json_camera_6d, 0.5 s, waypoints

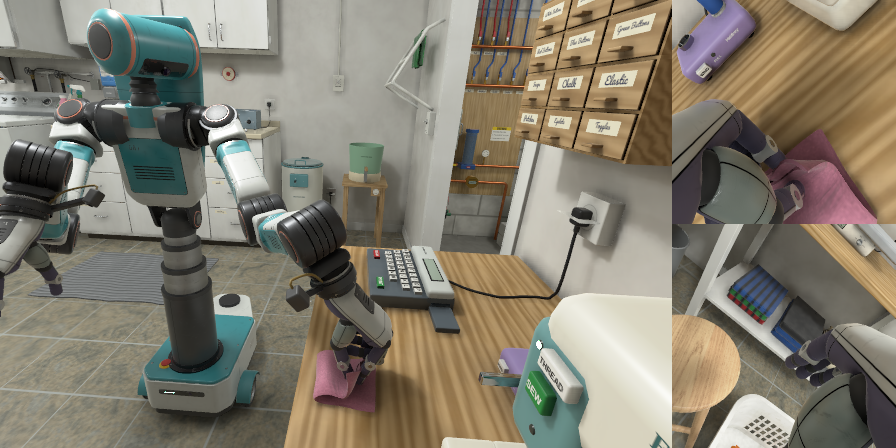R -468 126 507, -3 94 35, -6 35 -94, 93, tips 15 -10 122, 21 103 119, 4 105 123, -13 105 119, -28 101 98. L 25 218 502, -23 90 37, -97 -26 3, 0, tips 19 -44 120, 21 -59 122, 6 -37 87, -9 -31 78, -18 -32 70. Camera 402, 4 -94 -35
{"right": {"position": [-0.468, 0.126, 0.507], "rotation": [0.998, 0.052, -0.041, -0.057, 0.348, -0.936], "gripper": 0.093, "thumb": [0.015, -0.010, 0.122], "index": [0.021, 0.103, 0.119], "middle": [0.004, 0.105, 0.123], "ring": [-0.013, 0.105, 0.119], "little": [-0.028, 0.101, 0.098]}, "left": {"position": [0.025, 0.218, 0.502], "rotation": [-0.125, 0.347, -0.930, -0.966, -0.255, 0.035], "gripper": 0.000, "thumb": [0.019, -0.044, 0.120], "index": [0.021, -0.059, 0.122], "middle": [0.006, -0.037, 0.087], "ring": [-0.009, -0.031, 0.078], "little": [-0.018, -0.032, 0.070]}}

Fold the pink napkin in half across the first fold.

{"right": {"position": [-0.469, 0.127, 0.507], "rotation": [0.998, 0.053, -0.042, -0.058, 0.348, -0.936], "gripper": 0.093, "thumb": [0.015, -0.010, 0.122], "index": [0.021, 0.103, 0.119], "middle": [0.004, 0.105, 0.123], "ring": [-0.013, 0.105, 0.119], "little": [-0.028, 0.101, 0.098]}, "left": {"position": [0.023, 0.219, 0.501], "rotation": [-0.126, 0.347, -0.929, -0.966, -0.256, 0.035], "gripper": 0.000, "thumb": [0.019, -0.051, 0.117], "index": [0.021, -0.054, 0.120], "middle": [0.007, -0.036, 0.087], "ring": [-0.009, -0.032, 0.078], "little": [-0.017, -0.032, 0.071]}}
